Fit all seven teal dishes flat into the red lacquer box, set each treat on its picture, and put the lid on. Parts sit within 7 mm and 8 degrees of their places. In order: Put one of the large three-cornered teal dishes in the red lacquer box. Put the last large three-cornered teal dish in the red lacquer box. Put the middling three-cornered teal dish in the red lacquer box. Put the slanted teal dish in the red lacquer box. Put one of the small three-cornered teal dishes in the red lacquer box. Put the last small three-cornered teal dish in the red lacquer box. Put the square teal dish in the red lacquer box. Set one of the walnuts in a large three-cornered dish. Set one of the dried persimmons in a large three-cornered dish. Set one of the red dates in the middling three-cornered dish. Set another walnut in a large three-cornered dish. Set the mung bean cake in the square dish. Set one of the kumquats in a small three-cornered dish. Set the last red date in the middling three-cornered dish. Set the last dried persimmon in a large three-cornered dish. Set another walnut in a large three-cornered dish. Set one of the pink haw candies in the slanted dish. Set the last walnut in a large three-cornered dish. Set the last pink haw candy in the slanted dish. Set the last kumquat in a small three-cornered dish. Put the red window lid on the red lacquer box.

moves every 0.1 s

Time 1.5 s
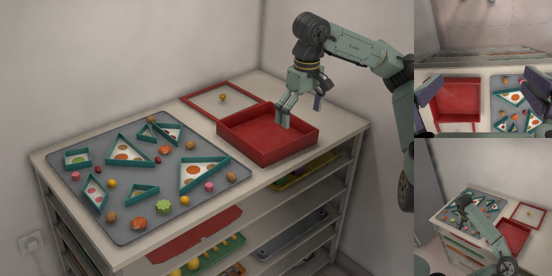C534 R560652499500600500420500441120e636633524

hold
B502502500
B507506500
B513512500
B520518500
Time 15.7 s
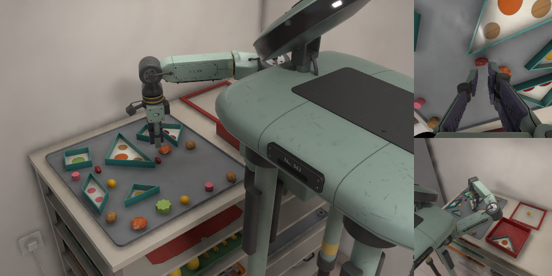C534 R453697536501600499477501597017e546638544

R438509487501522501500e439501503
R447509489501519501500e448499498
R457509492501516501500
R466508494501512501500
R478507496501508501500
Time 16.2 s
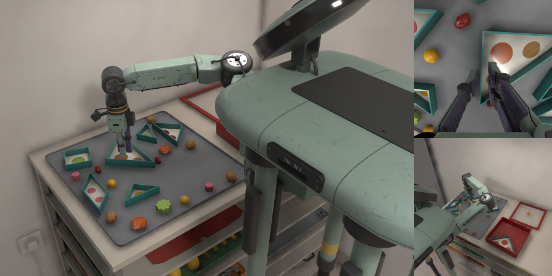C534 R429702530501600500506500600017e519638543

R488506498500505501500
R495504500
hold
hold
hold
R499507501
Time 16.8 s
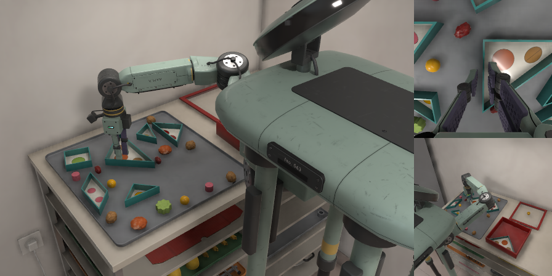C534 R427703530500600500509500600017e516639543

R498514501
R498518500
R500517500
R500511500
R500505500
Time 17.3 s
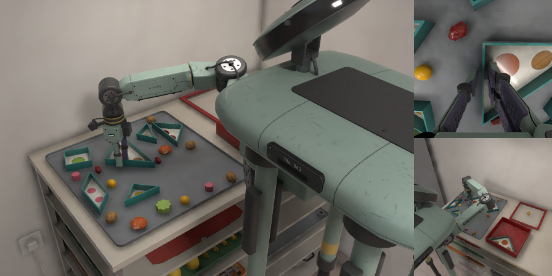C534 R426710530500600500509500600017e515643544

R500502500
hold
R500501500500501500483
R500500500
hold
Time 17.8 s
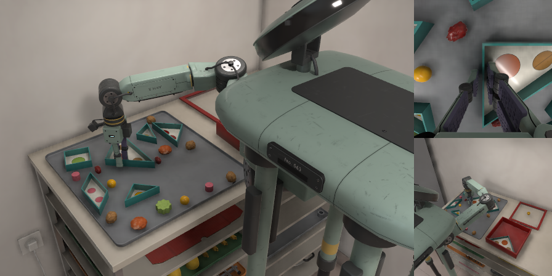C534 R426711530500600500510500599010e515643544

hold
hold
hold
hold
hold
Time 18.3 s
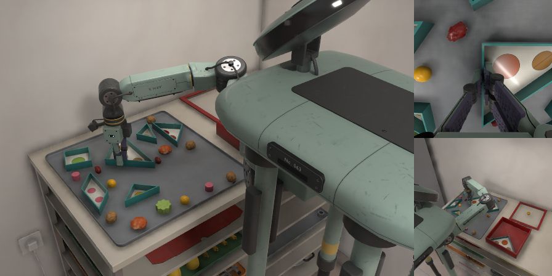C534 R426711530500600500510500599002e515643544

R500493500
R502485501
R508477503500506500500
R516473506501513500500
R526475510501522500500e527492502
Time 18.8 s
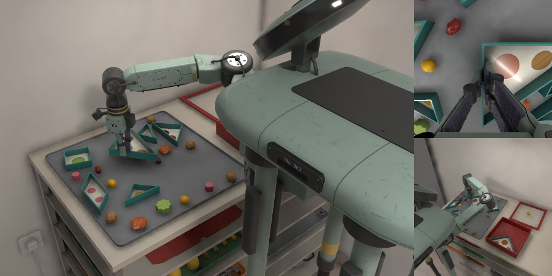C534 R431701532500600500523500597002e519638543

R534479513500528500500e535499504
R540484516499533500500e541495502
R543486517500536500500e543496500
R545488517500538499500e544500499
R546490517500538499500e544499496
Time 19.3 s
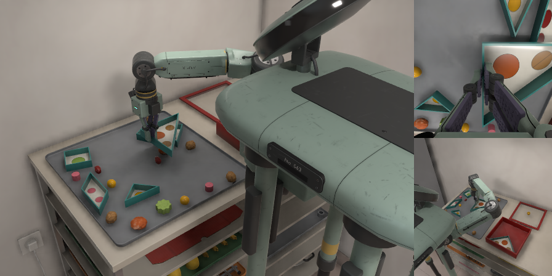C534 R453693541499600500577500564002e541637544

R545492518500537499500e543492491
R545493518500537499500e543491488
R545494517499537500500e541502490
R545495517499537500500e541505489
R545496518500538499500e539499485
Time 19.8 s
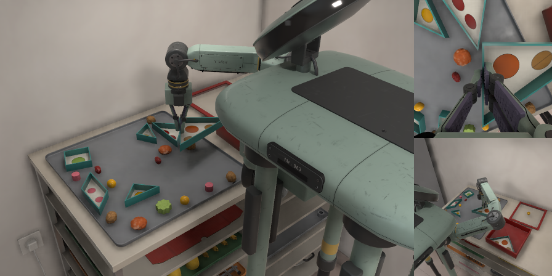C534 R477690551499600500600501500002e565636539

R545496518500538499500
R544496517500536499500
R545497517500537499500e533501482
R545498517500538499500e532510484
R545500517499538500500e529506482
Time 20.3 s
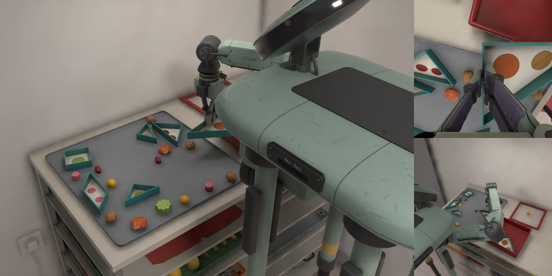C534 R501689560499600500577501436002e584636530

R545501518499537500500e527498478
R545500518500537499500e524494477
R546502517500538499500
R545504517500537499500
R541505516500533500500
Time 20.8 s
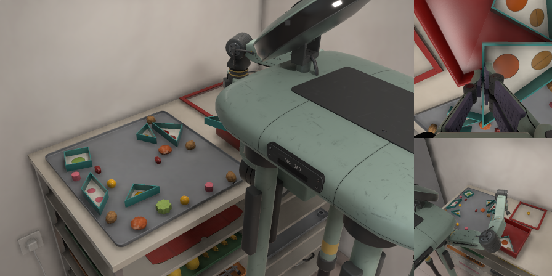C534 R525690570499600500519500402002e597635518

R535506514500529500500
R527507510500523499500
R521508508500518499500
R513507505500511500500
R507507503500505500500
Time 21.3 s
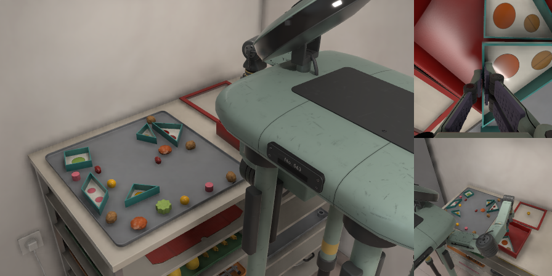C534 R536694574499600501485501401002e602634512

R502504501500502500500
hold
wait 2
R500501500499500500500
R501503500498500500500
R501505500497500500500
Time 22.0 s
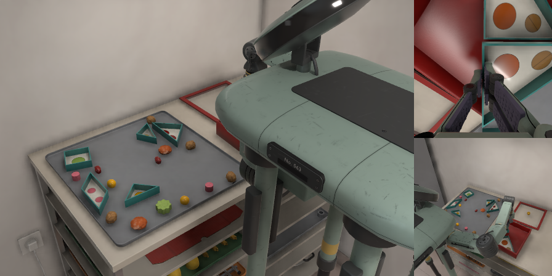C534 R537696575500600500484500401002e602635512

R501505500
R500505500
R500504500
R500504500
R499505500
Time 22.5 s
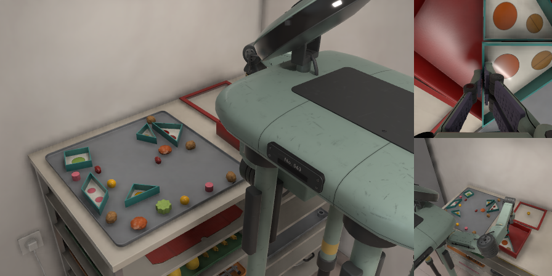C534 R537698575500600498484498401002e602636513

R499505500
R499505500
R499506500
R499506500
R499505500
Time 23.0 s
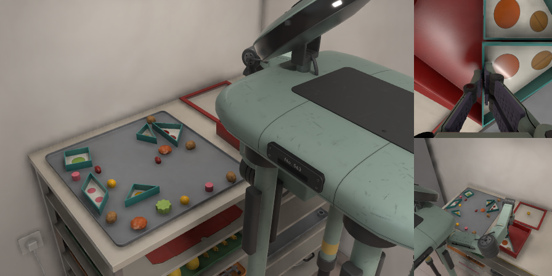C534 R536701575500600498483498401002e602637514

R499505500
R500505500
R500505500
R500505500
R500506500
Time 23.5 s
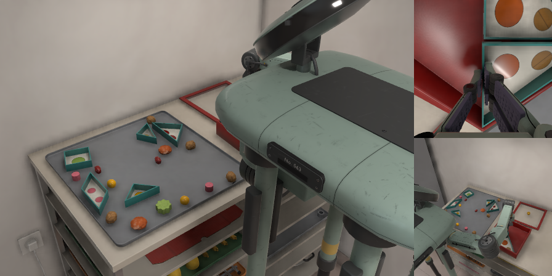C534 R536704575500600498484498401002e602638514

R500506499
R501505499
R501505499
R500505499
R500506499
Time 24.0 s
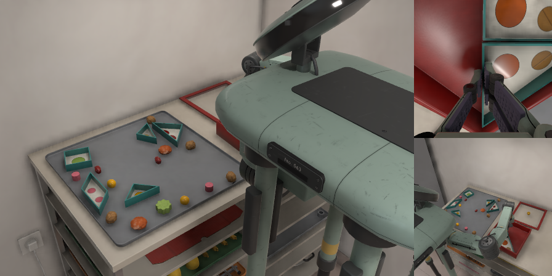C534 R536708574500600498484498401002e603640514

R500506499
R501505499
R501504500
R500503500
Re501504501
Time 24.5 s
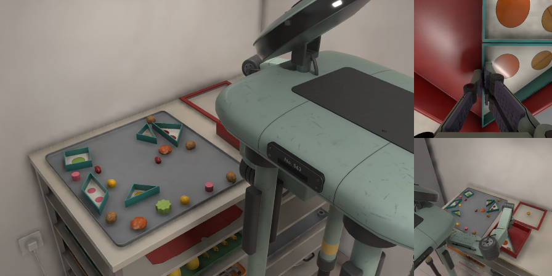C534 R536710574500600498484498401002e603641514

R500499500
hold
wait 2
R500500500
hold
R500500500500500500510
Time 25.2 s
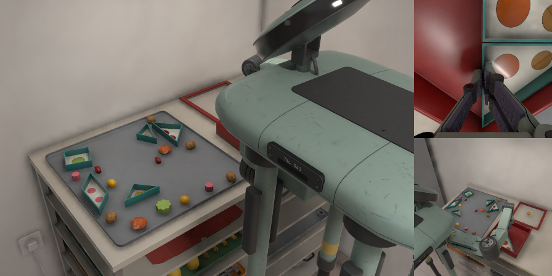C534 R536710574500600498484498401002e603642515

R500500500500500500507
hold
hold
R500499500
R499491499500499500500
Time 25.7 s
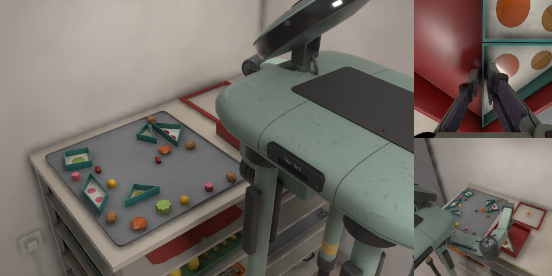C534 R536710574500600498484498401013e603642515

R496482499500496500504
R488473500500489500500
R479469501500482500500
R469472500501473500500
R460478500501464500500
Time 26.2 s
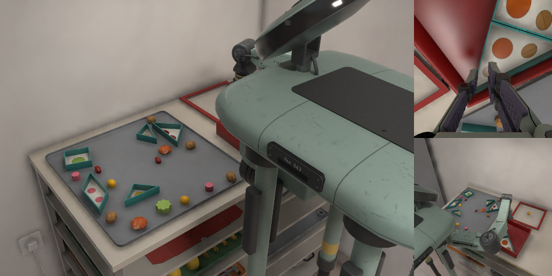C534 R526696574500600499517499401017e598637518

R455485500500460500500
R454491500500459500500
R454496500500459500500
R453499499501459500500
R453502499501459500500
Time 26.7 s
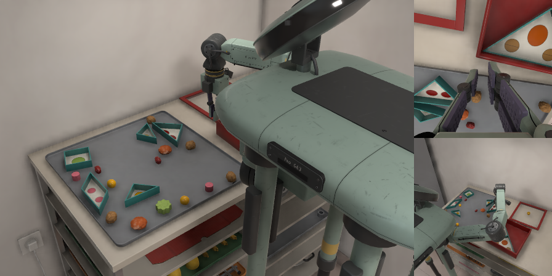C534 R501693573501600500580499440017e583638532

R453504499500458501500
R454506500500459501500
R453507500500458501500
R454509500500459501500
R455510500501460501500
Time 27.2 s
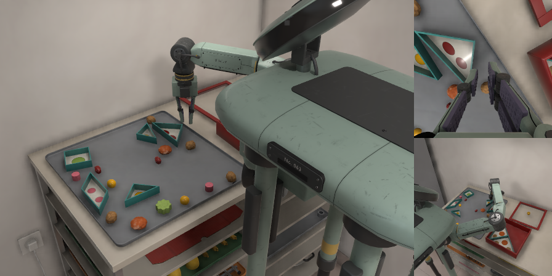C534 R478696573501600499600499505017e563644543

R459511500501463501500
R464510499500468500500
R471510500500473500500
R477510500501479501500
R485508500501486501500
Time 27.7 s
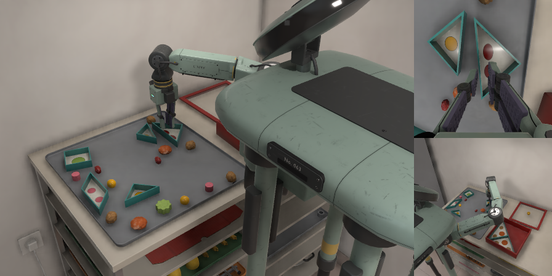C534 R460702572500600500580500559017e547649547

R491506500500492501500
hold
R499502500500499500500
R500500500
hold
R500500500
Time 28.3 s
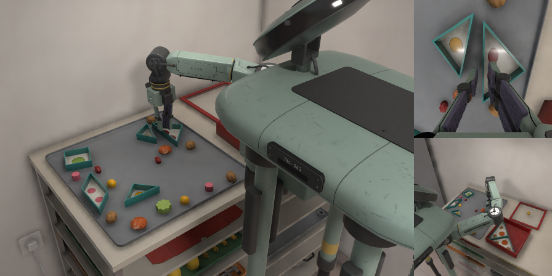C534 R458703572500600500577500564017e545650548

R500506500
R500513501
R500518501500501500500
R500517501e501513502
R501512500e502509501
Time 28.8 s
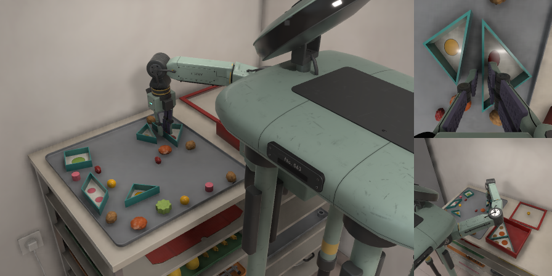C534 R458709573500600500578500563017e545654548

R500507500e502504500
R500502500
hold
R500500500500500500483
hold
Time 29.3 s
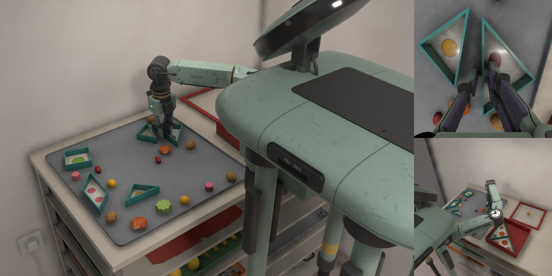C534 R458711572500600500578500563016e545655549

hold
hold
hold
hold
hold
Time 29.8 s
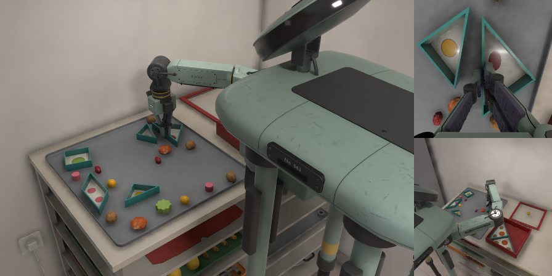C534 R458711573500600500578500563002e545655549

hold
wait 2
R500493500
R501485500
R507477501500498500500
R516473503500496500500
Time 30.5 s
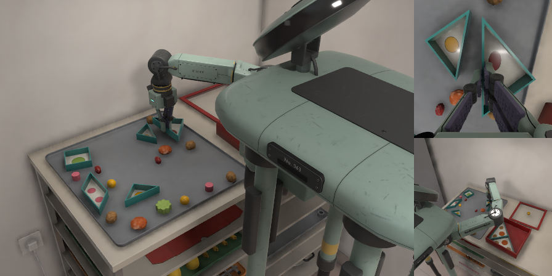C534 R459706573500600500577500564002e546652548

R530473506500493500500
R544475509500491500500
R555480510500488500500
R561484512500487500500
R564488512499486499500
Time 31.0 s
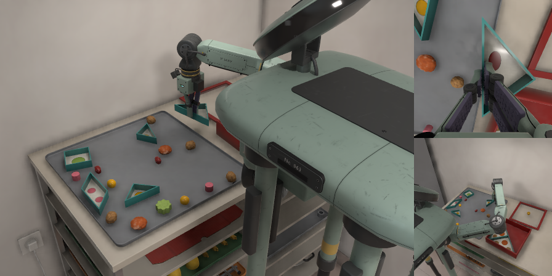C534 R486693578499600501563500578002e566648543

R564491512499486499500e544491478
R564494512500486499500e541489476
R564495513500486499500
R564498513500486499500
R564501513500486499500
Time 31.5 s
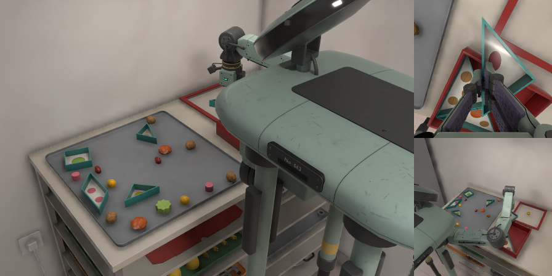C534 R521691586500600500540500592002e588646531

R564503512500486500500e529497475
R563505512500486500500e526493474
R557507511500488499500e521500479
R548511510500489499500
R532516507500492499500
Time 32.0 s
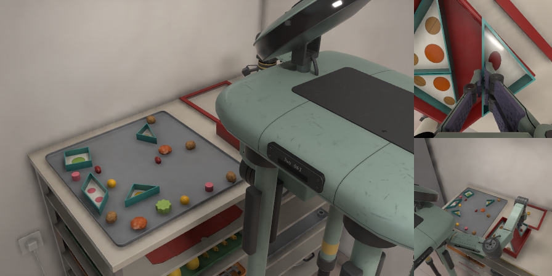C534 R548694591500600500520500598002e601648520

R519519504
R508516501501498500500
R502511500
R500505500
hold
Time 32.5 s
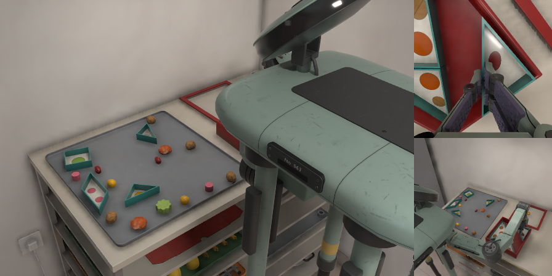C534 R553701592500600500516500599002e604651518

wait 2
R500501501
R500503502
R500504503
R500504504499500500500
R500505503
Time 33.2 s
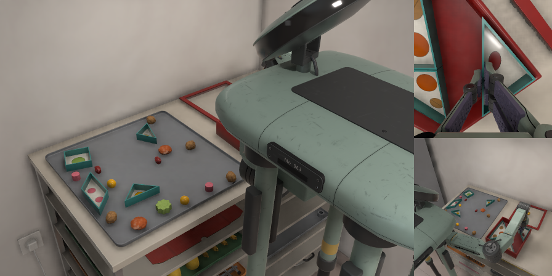C534 R553702593500600500516500599002e603652519

R500506502
R500505501
R500505500
R500505499
R500505500
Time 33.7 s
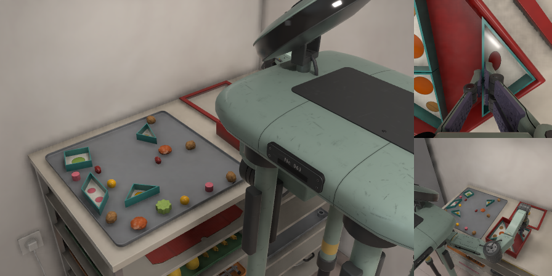C534 R553706594500600499516501599002e603654519

R500505500
R500506500
R500506500
R500506500
R500506501
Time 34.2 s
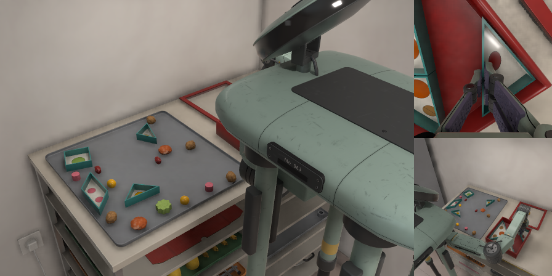C534 R553709594500600499516501599002e603655519

R500505501
R500505500
hold
R500500500
hold
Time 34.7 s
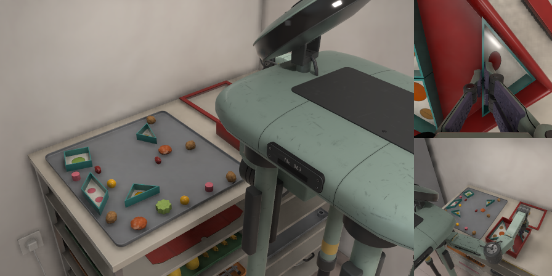C534 R553711594500600500516500599002e603656519

hold
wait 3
R500500500500500500510
R500500500500500500507
hold
hold
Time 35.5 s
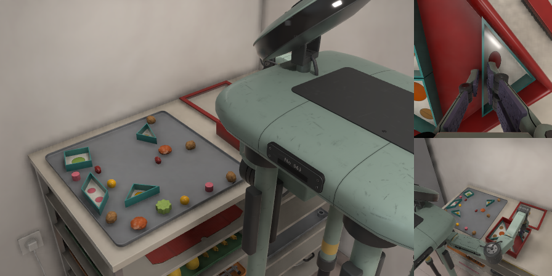C534 R553711594500600500516501599013e603656519

hold
R500493500
R499483499500500500504
R493474495500501500500
R485470489500503500500
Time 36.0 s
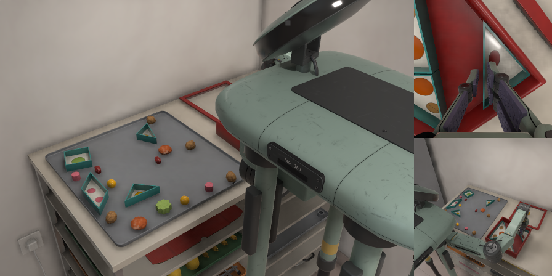C534 R552704594500600500516500599016e603653519

R472471480500504500500
R460475471500505500500
R451480464500507500500
R448487462499508500500
R447492462499508500500
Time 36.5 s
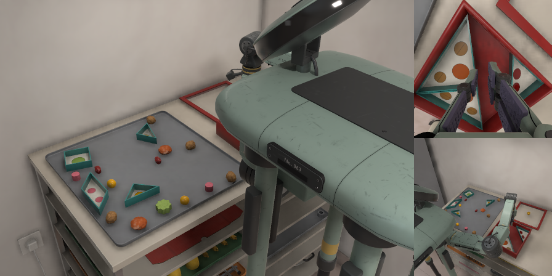C534 R534693580500600501525499597017e600644520

R445494461499508500500
R445496460500508501500
R444498459500508501500
R445499460499508501500
R445500460499508501500
